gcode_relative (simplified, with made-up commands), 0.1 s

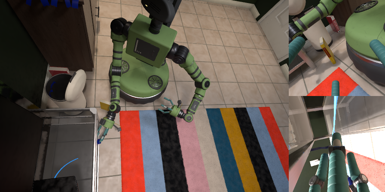R 701 -36 255, 95 -1 -30, -27 -47 -84, 38. L 295 261 311, -9 -99 -7, -100 8 5, 102. Camera 785 84 1318, -44 3 -90, -36 91 21

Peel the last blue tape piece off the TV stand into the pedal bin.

G4 P0
